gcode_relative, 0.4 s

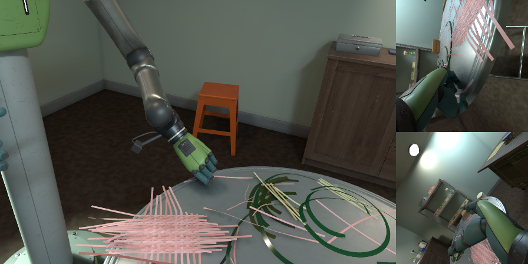R 506 -119 1026, 28 96 7, 96 -28 1, 96, tips 15 -12 123, 21 106 124, 4 106 125, -13 107 122, -28 104 102. L 505 326 719, 15 53 -83, -96 27 0, 4, tips 17 -33 106, 18 -60 107, 6 -44 74, -10 -40 66, -22 -39 60. Camera 980 -178 1250, -62 61 -49, 68 73 5

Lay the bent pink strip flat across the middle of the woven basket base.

T1 G91 G1 X0.0 Y-0.1 Z0.0
T2 G91 G1 X-0.3 Y0.3 Z4.9 A0.0 B0.0 C0.0 S0.0
T2 M100 (thumb) -0.1 -4.1 0.4
T2 M100 (index) -0.3 4.5 0.1
